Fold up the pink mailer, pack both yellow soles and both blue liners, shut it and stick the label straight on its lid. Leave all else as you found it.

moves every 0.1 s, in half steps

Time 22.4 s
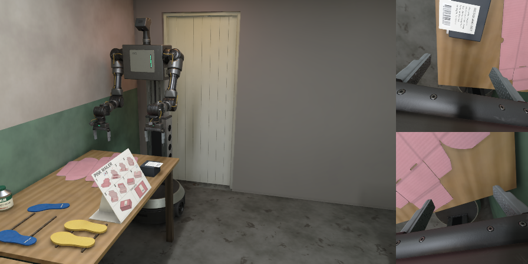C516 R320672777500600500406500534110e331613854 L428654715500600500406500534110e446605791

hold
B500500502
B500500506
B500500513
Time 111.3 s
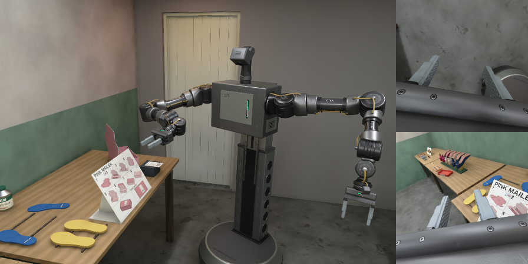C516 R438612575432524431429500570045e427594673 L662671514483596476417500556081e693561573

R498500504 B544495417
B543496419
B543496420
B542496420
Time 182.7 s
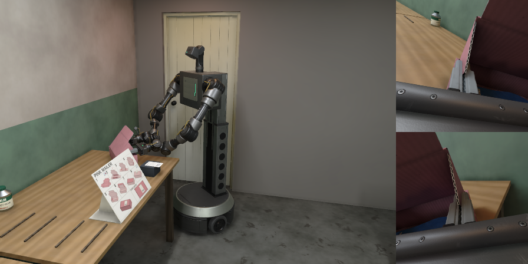C516 R348678785408506461461506592002e408646866 L377678730414506450449494586002e484645738

hold
hold
hold
hold
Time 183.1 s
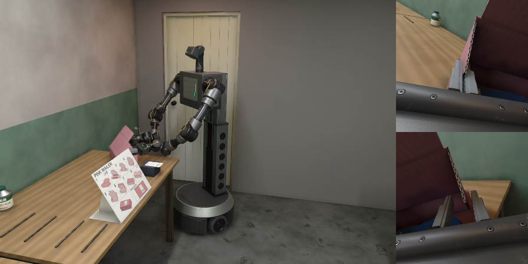C516 R349679785408506461461506592036e408646866 L377678730414506450449494586002e484645738

hold
R498500501500498500500
R505498504500484500500
R513498506500468500500
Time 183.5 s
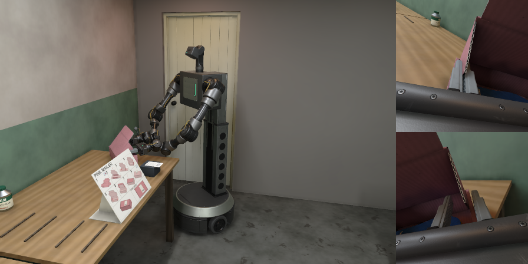C516 R349679785409506460460506592036e407645868 L377678730414506450449494586002e484645738

R524498511500458500500
R530498514500454500500
R538496516500454500500e452462578
R541496519503456501500
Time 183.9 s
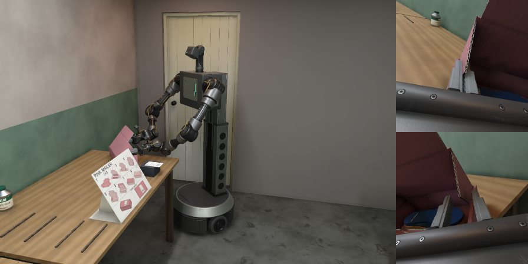C516 R354678788425506434435505576036e398640884 L377678730414506450449494586002e484645738

R534492523513460501500
R521488529521466503500
R505482535532476506500
R496480535538482507500
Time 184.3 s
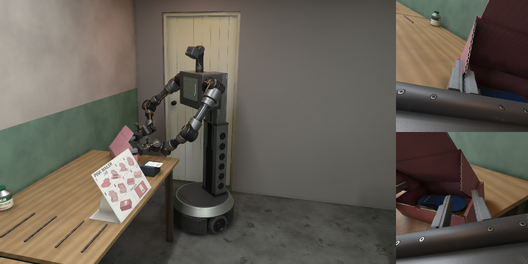C516 R359676792440512421421498561036e389630897 L377678730414506450449494586002e484645738

R488476534541484509500
R486476530541484509540e453412542
R483472522539480509540e455408533
R483468513538476507540e458402527
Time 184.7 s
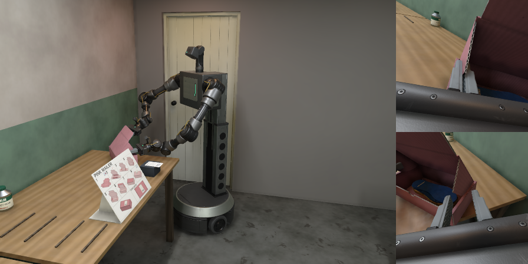C516 R357671799448532421415477547044e381614905 L377678730414506449449494586002e484645738

R479462501534472505540e463404516
R476456489530468502532e465402505
R475454483528466499500e469404496
R475454480527466497500e472408482
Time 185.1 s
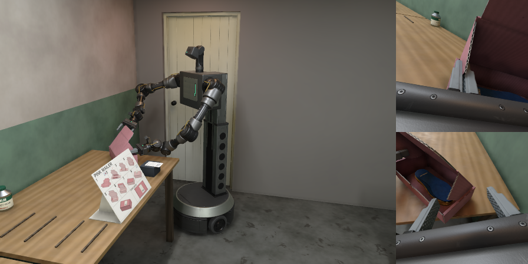C516 R353664798461545420409467526089e374595907 L377678730414506450449494586002e484645738

R475454480527466497500
R475452480528464499500
R475454480528464499500
R475454483528464499500
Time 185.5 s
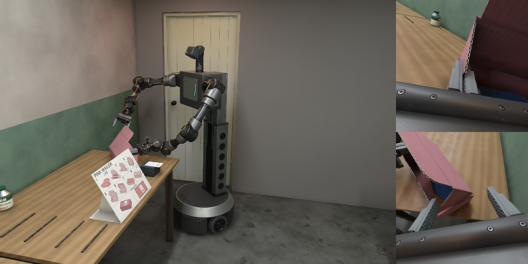C516 R348654794482561423406466495090e370580901 L377678730414506449449494586002e484645738

R475454483528464499500
R473452484528466499500
R475452483526466500500
R479454478525468498500
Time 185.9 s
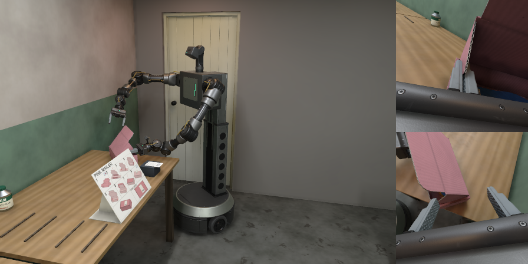C516 R344646792497573431409469471090e368567890 L377678730414506449449495586002e484645738

R505470452516478499500
R532488420e506480416
R553502397
R554502392
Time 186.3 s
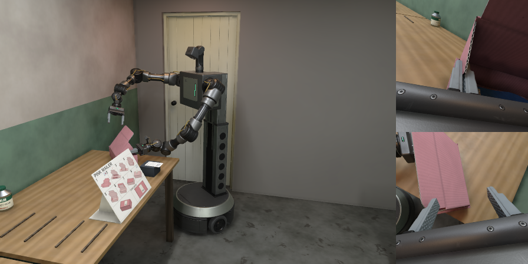C516 R347641778506579438414473457090e369562874 L377678730414506449449494586002e484646738

R556502394500500500500
R554504402
R551516432502500496500
R548532467505500492500
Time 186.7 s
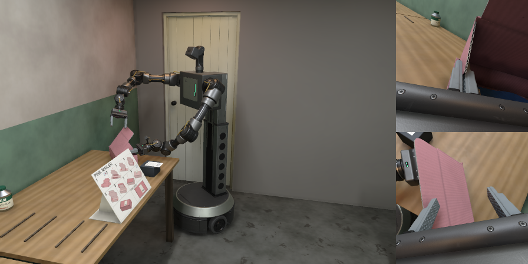C516 R356642761506579439414473457090e372564859 L377678730414506450449495586002e484645738

R537542498505500490500 L500502500499502498500
R530546510506500487500 L502502499498504497500
R523552509506500484500e503524486 L500502500497506495500
R516558506508500483497e506534480 L499500498497508495500
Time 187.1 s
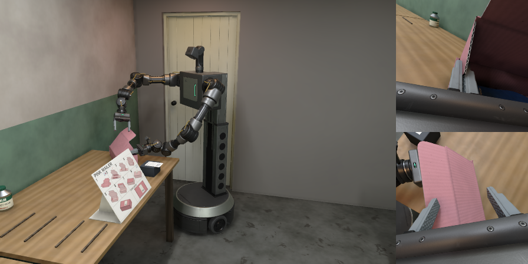C516 R364650760513580442412483456089e373569856 L377679729413505451451497587002e485645737

R511562502509500485500e508540471 L499498498497508495500
R507560500509500485480e510546467 L499498498497506495500
R505554497509500485500e514542463 L500498500498504497500
R503546493508502486482e515536464
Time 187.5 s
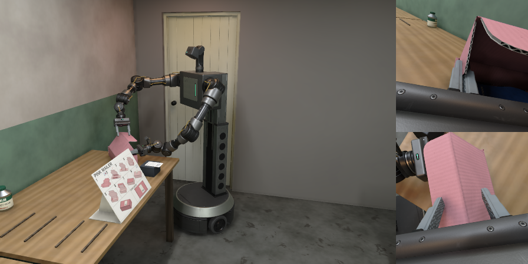C516 R365659761524582448411497455070e375575851 L377679728412506454453500589002e486644735

R505540490503502493500e512530474
R501532487498502504492
R499526491492500514500
R495524496490500521490
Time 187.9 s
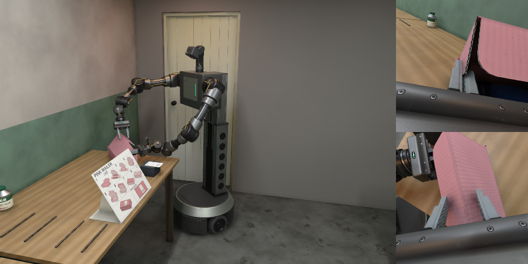C516 R366664760524582448411497455050e376579848 L377679728412506454454501589002e486644735

R492522495487500525500
R495520496487500525490
R493520497489500524500
R493518497491500523500
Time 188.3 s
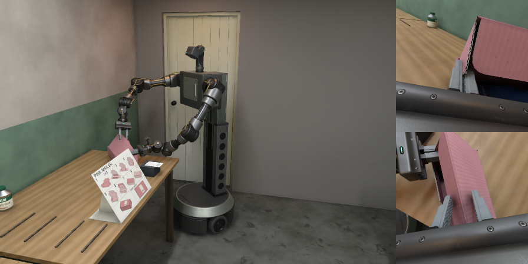C516 R364665759510579440413478457036e374579854 L378679728412505454453501589002e486644735

R496518498494500516500
hold
R497514499
hold
hold
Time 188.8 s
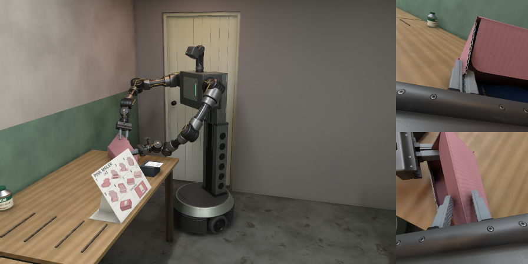C516 R364665758505578438414471457035e374580855 L378679728412506454453501589002e486644735

hold
L497500507502504499534
hold
hold
hold
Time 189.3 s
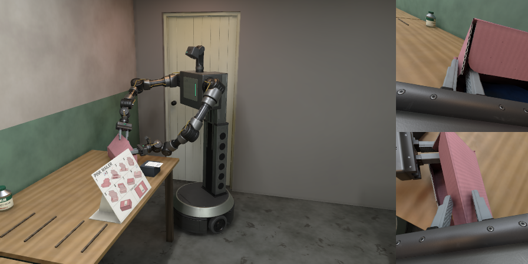C516 R364666758505578438414471457037e374581855 L377679729411506455455501589023e486644734

R498508501 L499500498
hold
hold
hold
L503500501501508502500
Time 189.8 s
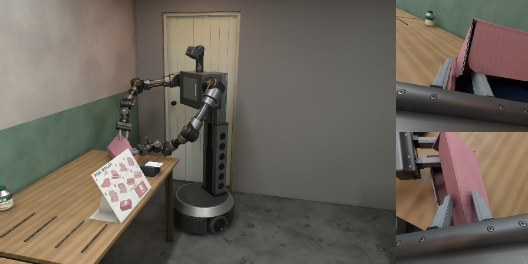C516 R364666758504578437414471458037e374581855 L377679729411507455455500589036e486644734

L509500504501522502500
L516498506500534500500
L524498511500540500500e535470425
L527500513500542500500e534466426
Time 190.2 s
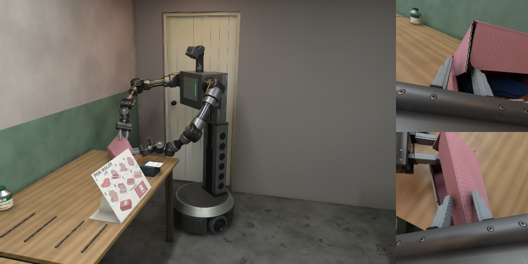C516 R364666758504578438414471458037e374581855 L380678730404506472472500596036e492641724

L534500516500542500500e534466434
L538498516501540497494
L545494512500540493500
R499512503499500506500 L548488500500536486500
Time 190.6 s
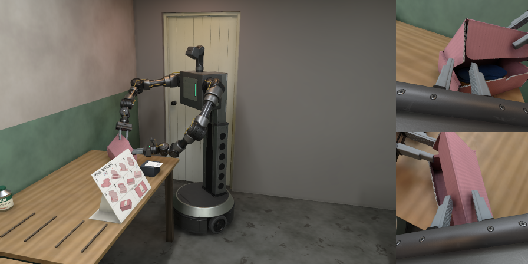C516 R364666758504578437414471457037e374581855 L387677733400508498498500600030e498633711

R506520506494500513500 L552480486499530477500
R510526508490500521500e496514519 L553472476498524468500
R511528510489500524500 L556470472499520465500
R511530510487500525500 L544476477498516471500
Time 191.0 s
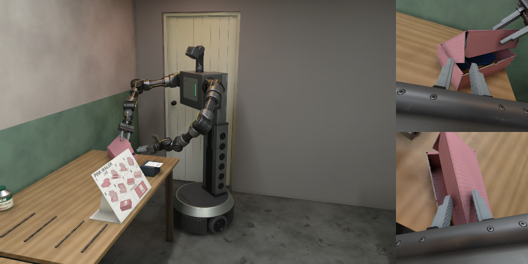C516 R366669759497575434418460459037e373583858 L396673731404523513513500599030e507617695

R511530510487500525500 L525488487
R508526509490500518500
hold
R500508504499500503500
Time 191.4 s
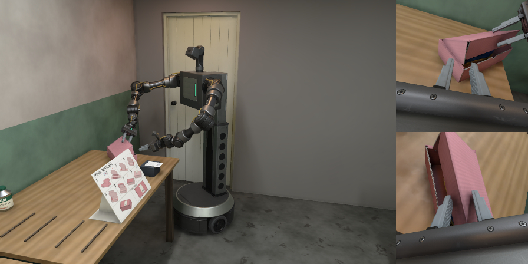C516 R368673760487568428425446463037e373588861 L401671728407532518519499598030e510611691

hold
L500500500
L505500497502500499500e502492496
R499510503498500504500 L526500481515500493500e522480486
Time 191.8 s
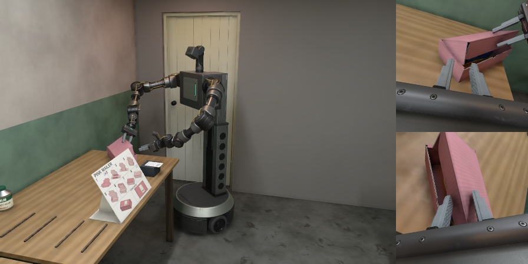C516 R368673760486568428425445463037e373588861 L401671728407532518519498598030e510611691

R500514504495500510500 L550498463527498487500e544470477
R503520505494500513500 L566498451537498484500e563464472
R503520505496500512511 L569498449539498483500
R504522502500496504500 L569498449540498481500
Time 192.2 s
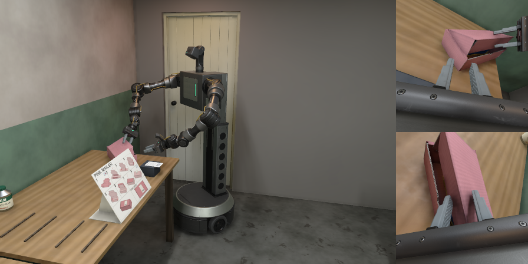C516 R368675761482564425429439465037e373592862 L412671720410536524516476596030e520605687

R504524500507492493516 L568498450539498483500
R504518500513492480500 L566498451539498483500
R506508501519496471505 L564500452539498483500
R508502505521498465500 L561502454539500483500
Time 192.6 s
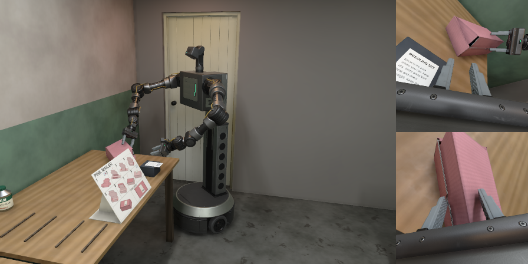C516 R369678761491570429425448459059e374591860 L425670711414539533511451586030e531600684

R507498507521500463506 L558502456539500483500e533482496
R508500509521500463500 L552504460539498483500e527486497
R507498507521500463505 L549506462539498483500e521492499
R509498506521500465500 L547510466539498483500
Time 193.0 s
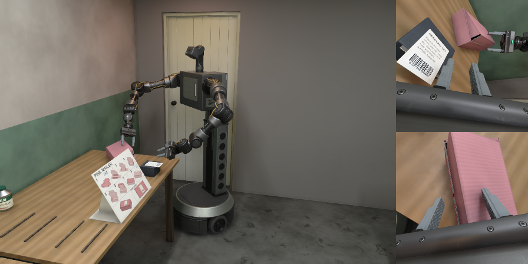C516 R371678762509579439416474453071e375587856 L436671703418539542503429571030e537597684

R509496506519500467503 L542510466539498483500
R510502505518500469500 L537512469540498481500
R510512505514500474500 L534514471540498481500
R508524505509500485500 L531516473539498483500
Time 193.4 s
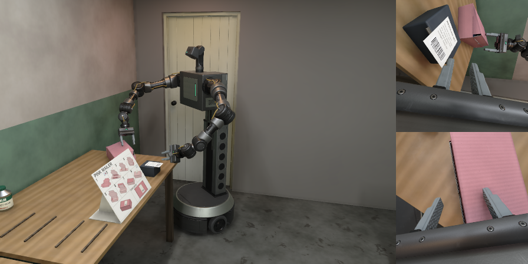C516 R373677763525582448413496451075e377587850 L443673697422536551492413549030e539599684

R507532503 L529516475539498483500
R505536504 L526516474539498483500
R505536504 L526516474540498481500
R504526502 L526518474540498481500
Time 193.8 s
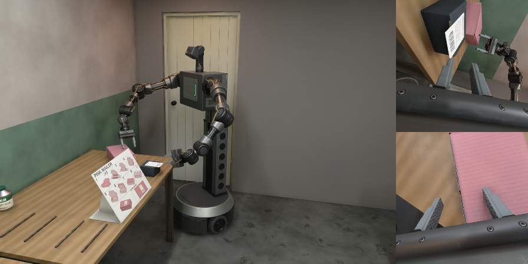C516 R374683763527582450413499451075e378591848 L449676692425531559481405525030e538605686

L525516477537498484500
L516510485524498489500
L506504494
hold
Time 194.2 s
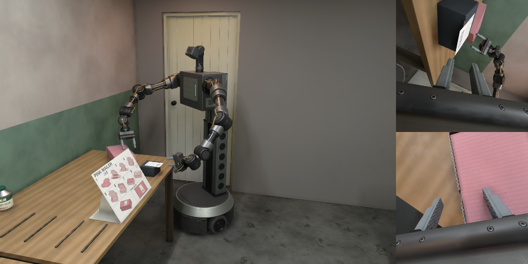C516 R374684763527582450413499452075e379592848 L452678689427525563473404508030e536611689

hold
L500500500
hold
R501494502501500497500 L488506503501500502500
R497474502e493476504 L465516513502500503500
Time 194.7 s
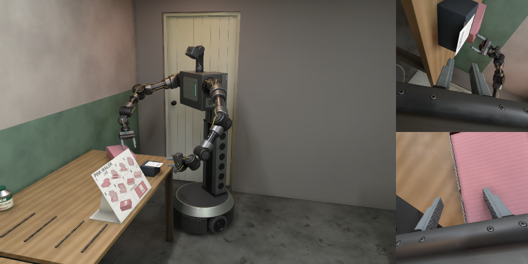C516 R374684763527582450413500452075e379592848 L452679688427525563474404508030e536611689

R485458502496508498460e484468520 L449524521502500506500
R468456506492516498460 L446526520
R457466511491524496460 L452522518499498503500
R446472513488528496500 L456514513
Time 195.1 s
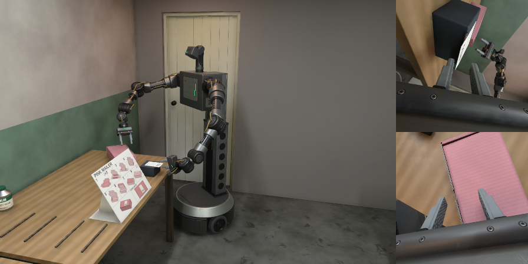C516 R368676765523579443408500462052e375588853 L441684692426522563477403507030e528618692

R445476511488530496465 L470510509500498500470
R444476512486530497500 L483504504500500500500
R445476511486530497500
R445476514487530494500
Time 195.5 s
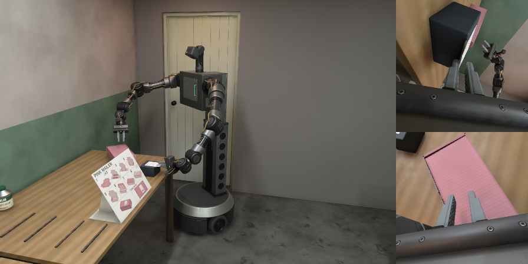C516 R357671767513573433402500481025e373589863 L438684693426522563477403507005e524619693

R444476512487530494500
R442476513488530496500
R457482511489522498500
R475490506494512499500
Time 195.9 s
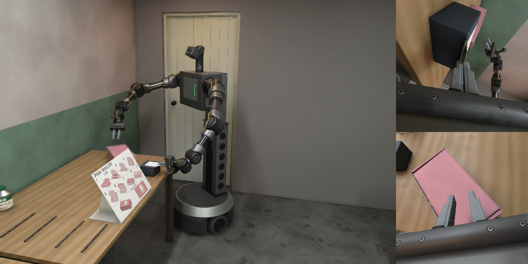C516 R347667769503568426400502498025e372591870 L438684693426522563477403507000e524619693

R494496502497504499500
hold
hold
L504478500
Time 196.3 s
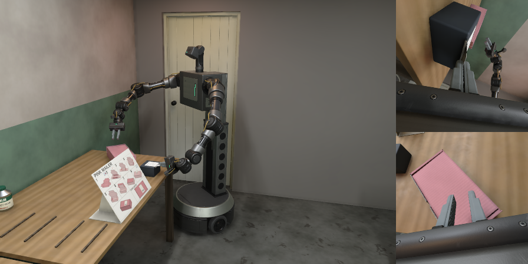C516 R347667769502567426400502499025e372591871 L438684693426522563477403507000e524619693

L509456499
L511438498
L508442502500498500500
L486448519501494502500
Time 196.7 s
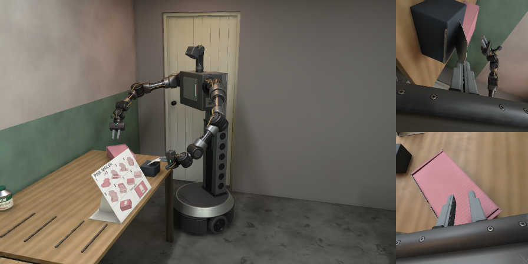C516 R347667769502567426400502499025e372591871 L440674693425522562476403507000e530612689

L463458538501488502500
L439474558500484500500
L430488566500480500500
L422496571500478500500
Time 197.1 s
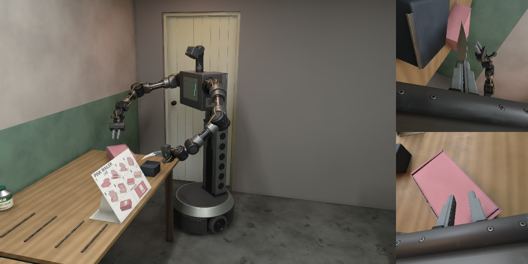C516 R347667769502567426400502499025e372591871 L428670704419522554476403504000e533610688

L422500571500476500500
L422500571500476500500
L425500572501478502500
L425498572501478502500
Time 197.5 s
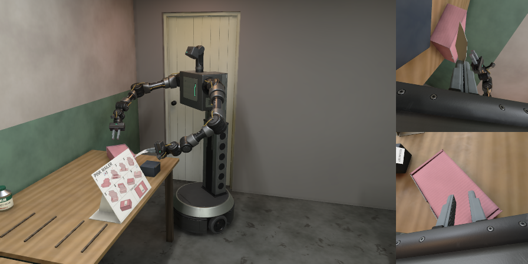C516 R347667769502567426400502499025e372591871 L413670717411521541476403500000e529616691

R500500500 L422498571500476500500e452538526
L422498571500476500500e447538529
L422498571500478500500e442542535
L425500572500478500500e440548543
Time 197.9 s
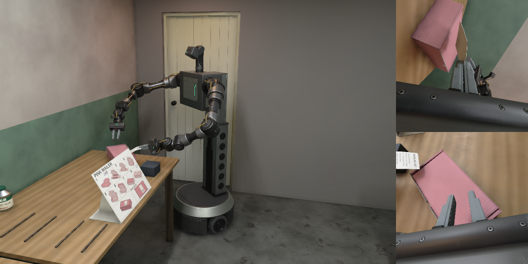C516 R347667769502567426400502499025e372592871 L398669731406521527477403496000e519624697

L425498572498478501500e437548550
L425498572498476501500e432548557
L424498570500476500500e429546564
L425500572500476500500e426546573
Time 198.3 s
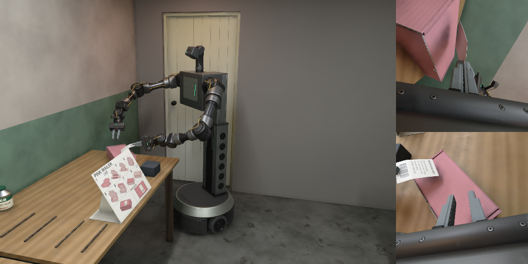C516 R347667769502567426400502499025e372592871 L383669745403521513478403493000e506633707

L425500569500478500500e426542581
L425498572500478500500e424538589
L427500568500478500500e424532593
L439510560500480500500e434528590
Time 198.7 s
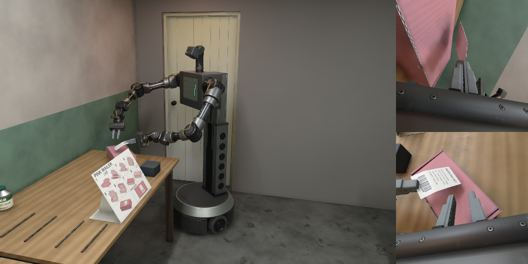C516 R347667769502567426400502499025e372591871 L369669758402521499479403490000e491640724

L455520545500484500500e450522577
L476518525
hold
L500500500
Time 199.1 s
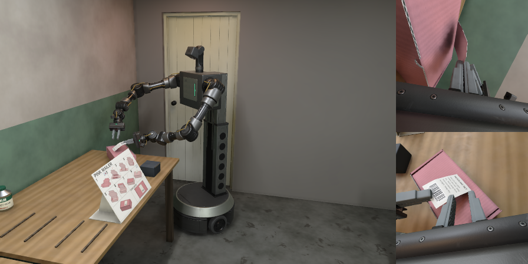C516 R347667769502567426400502499025e372592871 L364672762403521493480403489000e485643734

hold
hold
hold
hold
L500500500
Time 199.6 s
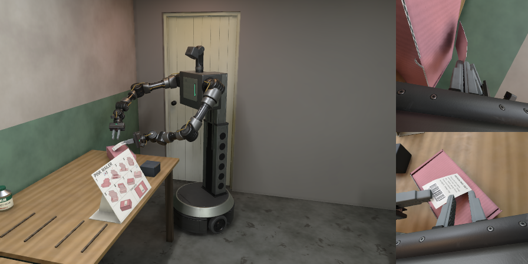C516 R347667769502567426400502499025e372592871 L364672762402521494480403489000e485643734

hold
L498500501
hold
hold
hold
